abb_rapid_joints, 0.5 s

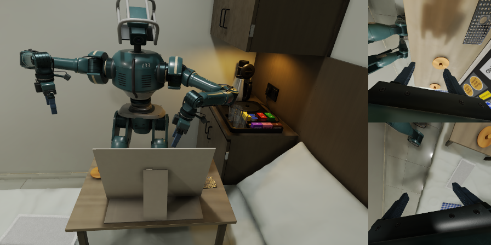R joints 114 75 -98 120 -77 100 -82, 361 -328 1057, 0 0 -100, 79 61 0, 110. L joints 67 62 -62 108 -83 88 134, 431 238 969, -1 -33 -94, 100 0 -2, 71. Torso joints 393. Base. Camera 1298 257 1494, -89 2 -45, -1 100 7
T_ROB_R: MoveAbsJ [114.4,75.2,-98.1,119.8,-76.8,100.4,-82.2], vmax, fine, tool0;
T_ROB_R: g_MoveTo 110.0;
T_ROB_L: MoveAbsJ [67.1,61.6,-61.9,107.7,-83.3,87.8,134.2], vmax, fine, tool0;
T_ROB_L: g_MoveTo 70.7;
Set_torso [392.9];
Set_base [0.0,0.0,0.0];

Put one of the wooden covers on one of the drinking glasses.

T_ROB_L: MoveAbsJ [64.2,46.4,-65.8,96.8,-92.7,78.7,142.4], vmax, fine, tool0;
Set_base [-0.1,0.0,0.0];
